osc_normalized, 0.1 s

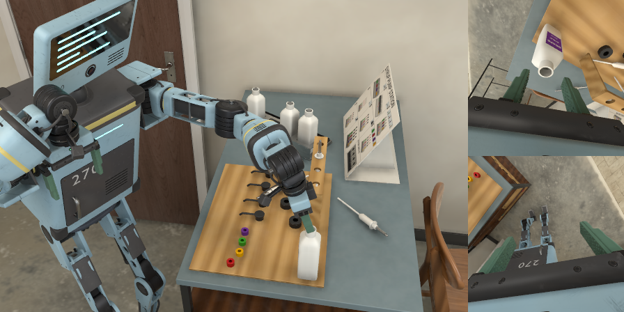R 317 -181 433, 0 0 -100, 0 -100 0, 110. L 687 238 225, 20 22 -95, -74 67 0, 55. Base. Camera 1218 -591 1172, -55 58 -60, 74 67 -4

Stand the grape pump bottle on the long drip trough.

[0.000, 0.000, 0.000, 0.000, 0.000, 0.000, -1.00, 0.015, 0.015, -0.066, 0.000, 0.000, 0.000, -0.01, 0.000, 0.000, 0.000]
